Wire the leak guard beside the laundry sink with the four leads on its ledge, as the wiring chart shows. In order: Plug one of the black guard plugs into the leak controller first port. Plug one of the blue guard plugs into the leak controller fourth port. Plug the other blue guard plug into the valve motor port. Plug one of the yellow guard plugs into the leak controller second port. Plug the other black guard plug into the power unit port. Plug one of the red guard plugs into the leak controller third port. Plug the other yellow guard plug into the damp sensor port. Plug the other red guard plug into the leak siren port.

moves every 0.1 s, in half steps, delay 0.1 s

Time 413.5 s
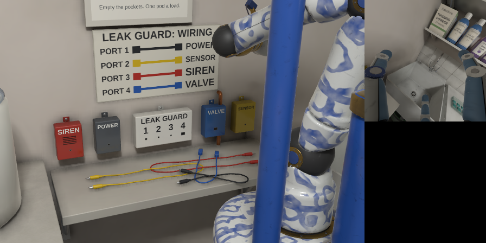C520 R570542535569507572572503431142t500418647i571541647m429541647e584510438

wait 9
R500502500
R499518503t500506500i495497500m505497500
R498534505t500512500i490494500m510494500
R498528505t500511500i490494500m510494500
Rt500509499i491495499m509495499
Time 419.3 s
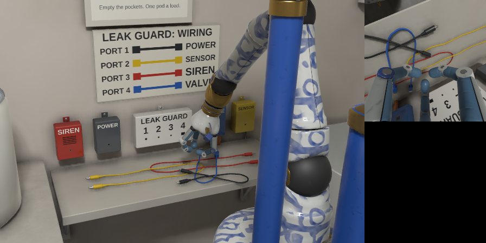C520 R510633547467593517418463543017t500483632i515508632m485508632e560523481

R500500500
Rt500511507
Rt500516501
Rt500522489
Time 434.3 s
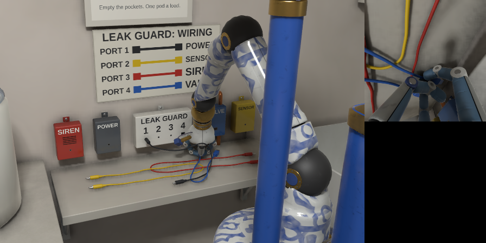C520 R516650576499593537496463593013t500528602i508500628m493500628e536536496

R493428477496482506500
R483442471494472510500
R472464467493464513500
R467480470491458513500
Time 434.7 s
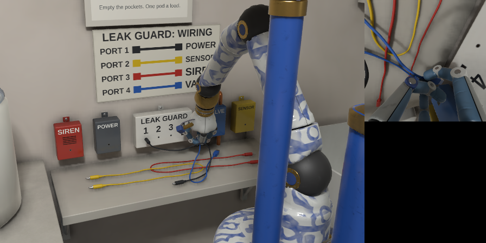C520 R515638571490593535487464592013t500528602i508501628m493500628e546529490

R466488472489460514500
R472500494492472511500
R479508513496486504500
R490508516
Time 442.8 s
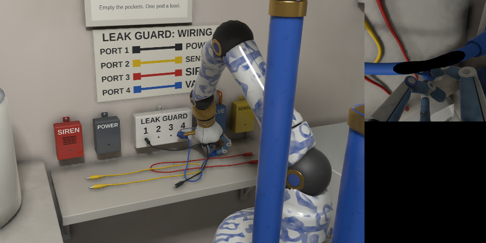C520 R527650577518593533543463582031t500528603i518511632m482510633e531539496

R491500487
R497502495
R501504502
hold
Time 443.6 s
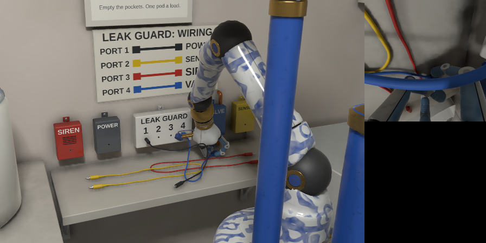C520 R525651575518593533543463582031t500528603i518511632m482510633e530539495

hold
Ri485491488m515492488
Ri485491487m515492487
Ri486492487m514492487
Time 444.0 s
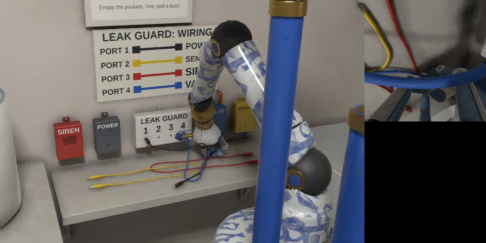C520 R526651575518593533543463582017t500528603i509505632m491505632e530539495

Ri485496486m515496486
Rt500500498i484499486m516499486
Ri484500487
Rm515500489
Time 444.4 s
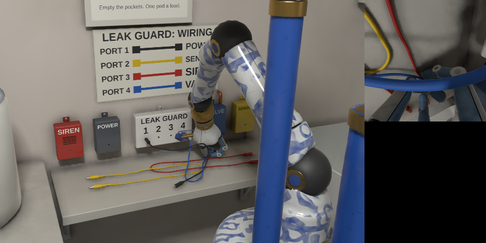C520 R526651575518593533543463582013t500528602i508499626m492499626e530539495

Ri485500489
Rt500500501
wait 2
R500480500500498500500
R502456499500492500500
R511438499498478501500
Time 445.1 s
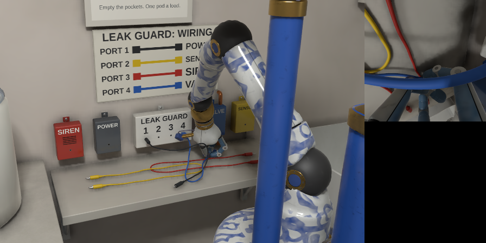C520 R526650575517593533543463582013t500528602i508500626m492499626e530539494

R519434502498462501500
R527448504496450502500
R529470503496444502500
R529486503496440500500
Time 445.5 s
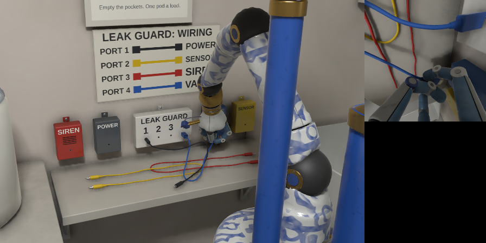C520 R529638575508593535522464591013t500528602i508500626m492499626e543531491

R529490503496440500500
R530490505496440500500
R527494509496444500500
R514502520496460500500
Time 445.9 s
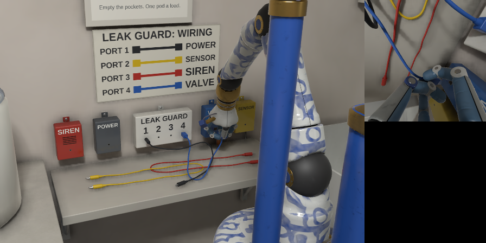C520 R533635576495594534487466593013t500528602i508500626m492499626e556528492

R501508529498478501500
R495508521498490501500
hold
R500500500
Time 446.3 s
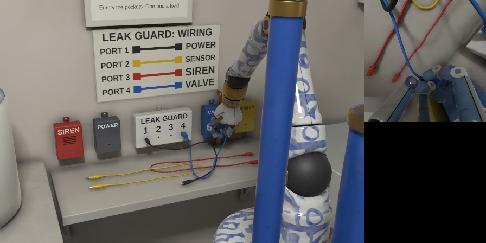C520 R535636580487595530464468587013t500528602i508500626m492499626e560530497

hold
hold
R499496503500498504500
R497494508499496512500
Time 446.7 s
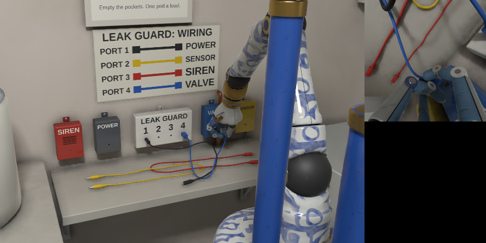C520 R535636580487595530464468587013t500528602i508500626m492499626e560530497

R496492511497496515500
R496492511497494515500
R496494511
R498500510
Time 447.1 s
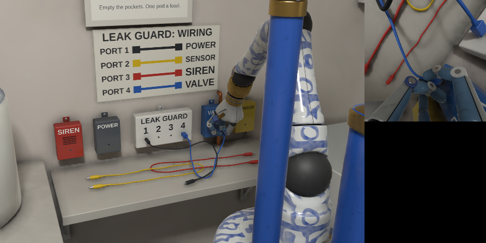C520 R534634582477593527464466587013t500528602i508500626m492499626e565531499

R500504509
R502504508
R499500507
R496498506
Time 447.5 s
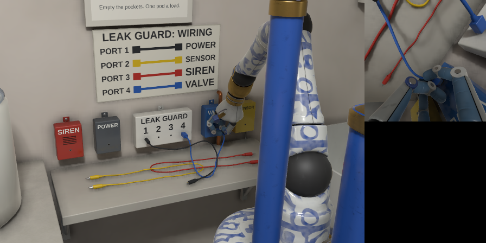C520 R534635584476593527464466587013t500528602i508500626m492499626e565532501

R496498509
R495500512
R492500515
R491500518
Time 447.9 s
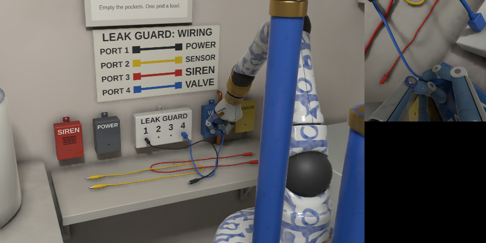C520 R533635586476593527464466587014t500528602i508499626m492499626e565532502

R494500519
R492500520
R491502522
R491502522
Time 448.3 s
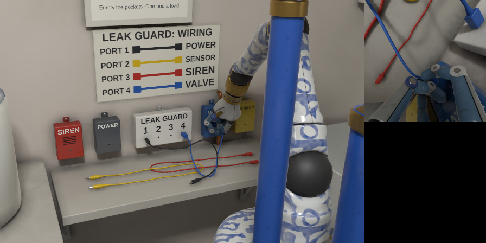C520 R532635588476593527464465587015t500528602i508496624m492496624e564533504

R493502517
R492502515t500499497
R493504513t500498496
R494504510t500498496
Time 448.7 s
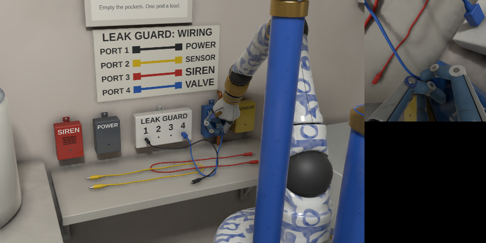C520 R532635589476593528464465587015t500527600i508494623m492494622e564534505

R500500500t500500499
R502496490t500502503
R504494489t500502505
R502496490
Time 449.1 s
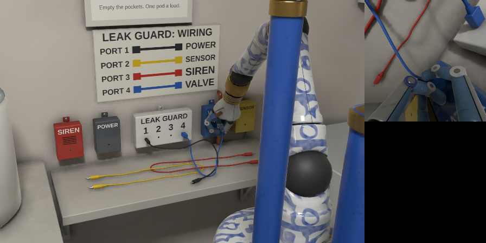C520 R532635588476593528464465586013t500527600i508498625m492498625e564533504

R502498495
hold
R501498497
hold
Rt500489512i501504507m499504507
R500498500t500462528i507508508m493508508
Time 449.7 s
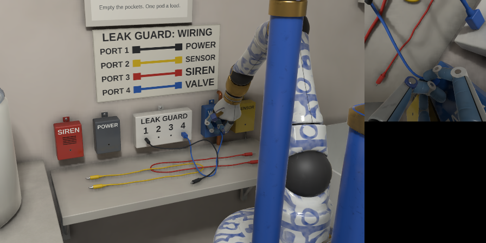C520 R532635587476593527464465587013t500528602i508500626m492500626e564533503

R499496503t500459526i510510507m491510507
R497496504t500471515i509510505m491511505
R498494501t500479509i505508502m494510503
R502492495t500484507i500501499m500503500
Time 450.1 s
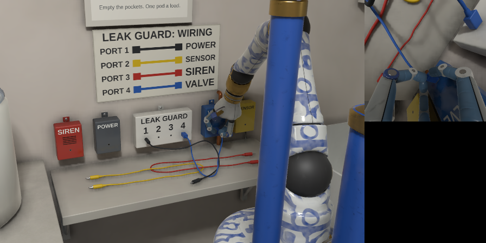C520 R533633587476593528464465586014t500492628i516509635m484508634e564533503

R501486488t500486507i497497498m503498498
R489480474500492500500i497496498
R470480459500480500500m502498498
R436486445502466499500t500502500i499499499
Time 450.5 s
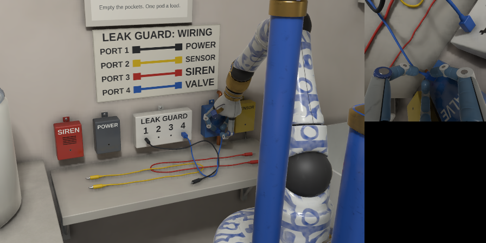C520 R532631585476593527462465586025t500476635i516510634m484510634e565531500

R406492438503452496500t500507497m501499499
R389496435503446496500t500507497
R387498436502444499500t500505498
R388500438502444499500
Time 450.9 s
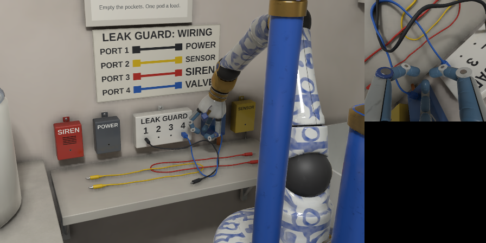C520 R515629572471593521437465569020t500481633i515509633m485509632e562529495

R387500441502444499500
R383500443504444500500
R384500444504444500500
R383502445503444501500
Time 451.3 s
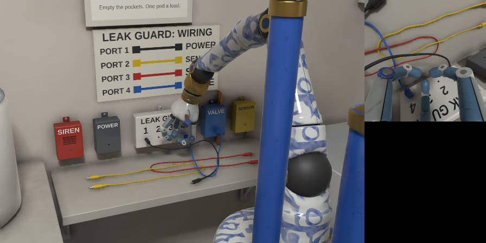C520 R491629558465593510415464538018t500483633i515509633m485509632e557530497

R383504445503446501500
R382506448504448503500
R383510450504448503500
R383518454504452503500
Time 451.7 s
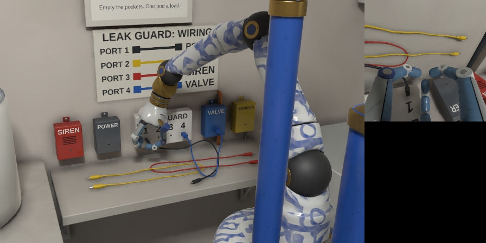C520 R467629546464593498407464502018t500483633i515509633m485509632e548536503

R384526458502458504500
R408524468502470504500
R437518482502482504500
R470508493501492502500
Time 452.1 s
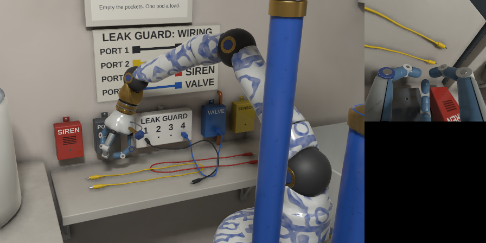C520 R444634537465593489411463473018t500483633i515509633m485509632e534547509

hold
hold
hold
hold
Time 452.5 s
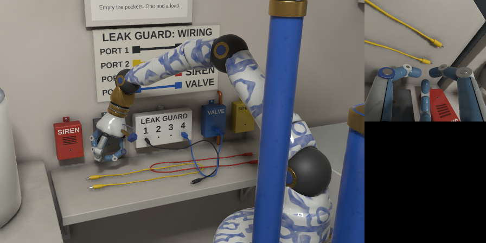C520 R440635536465593488412463470018t500483633i515509633m485509632e531549510

hold
Rt500512506
Rt500517499
Rt500523488
Rt500524482
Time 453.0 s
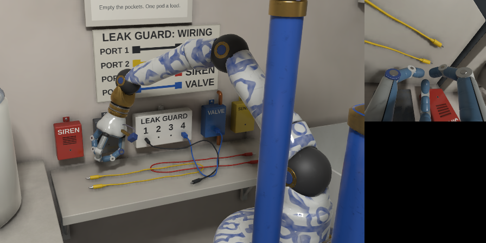C520 R440635536465593488412463470011t500493636i515509633m485509632e531549510

Rt500522480
Rt500518479
Rt500512484
hold
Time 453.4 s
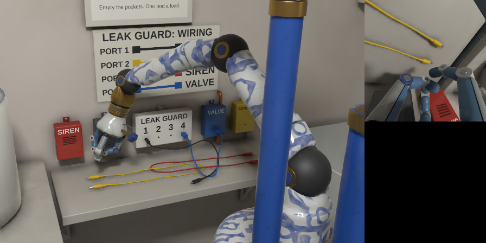C520 R440635536465593488412463470021t500522611i515509633m485509632e531549510

hold
R500522500
R501548497
R500562496500498500500
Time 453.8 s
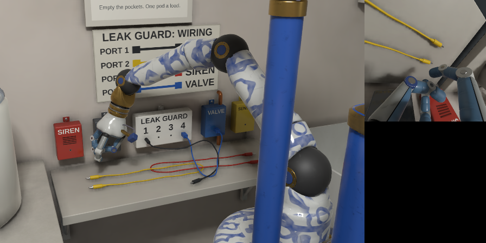C520 R440635536465593488412462470025t500528603i515509633m485509632e531550510

R500560496
R499546498
R500528500t500500499
R500514500t500500498
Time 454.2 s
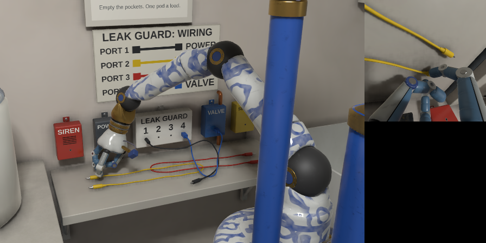C520 R440648536465593487412463469025t500528603i515509633m485509632e529554513

R502508499t500500499
R500504500
hold
Rt500500501
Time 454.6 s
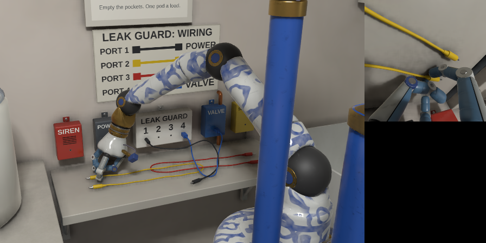C520 R440650536465593487412463469025t500528601i515509633m485509632e528555513

hold
Rt500500501i491495502m509495502
Ri489494497m511494498
Ri488493493m514491487
Rt500500499i490494500m514491487
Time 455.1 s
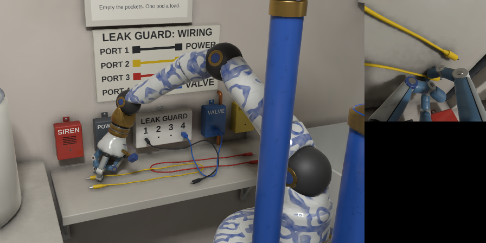C520 R440650536465593488413462469017t500528602i510506634m490506634e528555513

Rt500500498i485493486m515494486
Rt500500499i484495486m517498486
Ri485497486m518500486
Rt500500501i485498489
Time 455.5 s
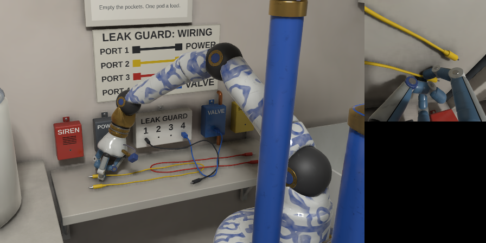C520 R440650536465593488412463469014t500528601i507499630m491498629e528555513

Rm517501488
Rt500500501
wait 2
R503480501500504500500
R509456504500510500500
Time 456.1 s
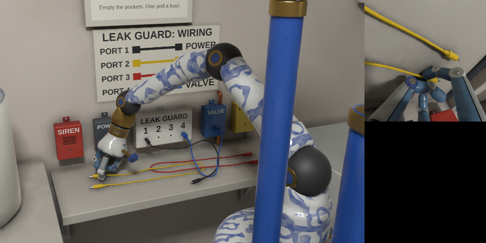C520 R440650536465593488412463470014t500528602i507499630m491499629e528555513

R522426509502524499500
R533410512502538499500
R541412515499550498500
R548428519499556498500
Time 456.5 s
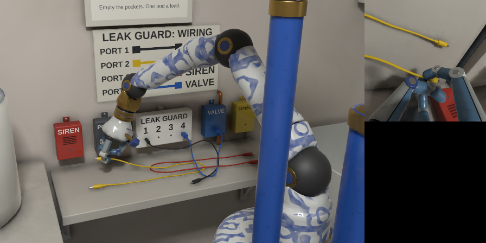C520 R444637538463593494409463484014t500528602i507499630m491499629e533546507

R554448522499558498500
R556462523501558497500
R561480523500556496500
R563494526498556496500
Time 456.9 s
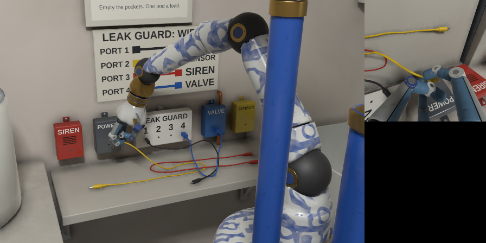C520 R456625543465593510411464526014t500528602i507499630m491499629e539535496

R567504526498558496500
R568510528498558496500
R570512527498558496500
R571518529499558498500
